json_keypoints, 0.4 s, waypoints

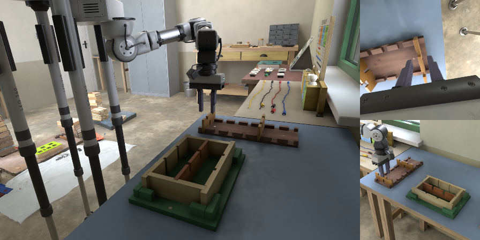R 567 -172 80, 0 -1 -100, -92 39 0, 32. Base. Camera 520 -923 320, -6 94 -35, 100 5 -4
{"arm": {"points": [567.2, -171.0, 200.4, 591.3, -181.7, 80.5, 543.4, -161.5, 80.3]}, "base": [0.0, 0.0, 0.000]}

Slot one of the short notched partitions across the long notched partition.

{"arm": {"points": [568.5, -171.5, 152.1, 592.6, -181.9, 32.2, 544.7, -161.7, 32.1]}}
